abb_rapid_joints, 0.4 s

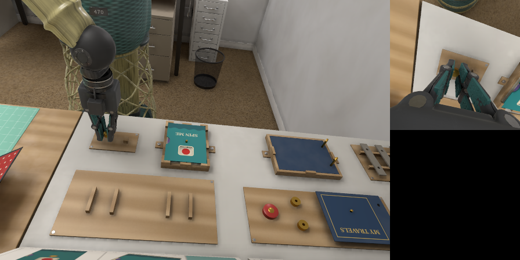R joints 131 9 37 110 -52 -43 77, 656 19 43, 1 0 -100, 21 98 1, 13. Torso joints 540. Camera 1161 79 540, -68 25 -69, 22 97 13
MoveAbsJ [131.3,8.9,37.4,110.3,-52.0,-43.0,76.6], vmax, fine, tool0;
g_MoveTo 13.4;
Set_torso [540.4];

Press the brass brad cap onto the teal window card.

MoveAbsJ [129.9,3.6,42.6,102.9,-47.7,-48.0,77.0], vmax, fine, tool0;
g_MoveTo 7.0;
